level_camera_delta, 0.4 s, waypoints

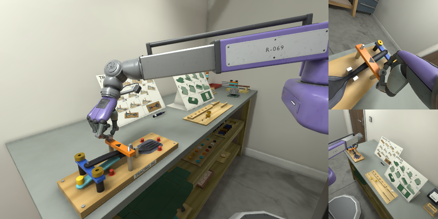R -187 260 471, 3 100 5, -33 6 -94, 2, tips 17 31 104, 18 63 104, 7 34 78, -8 30 71, -17 31 64. Base. Camera 358, 0 32 95, 100 1 0

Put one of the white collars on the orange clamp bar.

R500508500500500500498t500501499i500499500m500500501r500500499l501500501 B500500500
